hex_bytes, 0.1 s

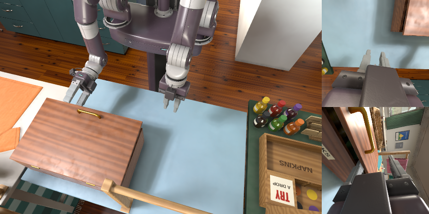R -344 655 441, -36 23 -90, -8 -97 -22, 76. L 47 612 403, -6 99 -14, -92 1 40, 28. Base. Camera 1657, 1 84 55, 100 -1 0

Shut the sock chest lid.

7FE7F07FA800800800333800800800800800800B2C800800800
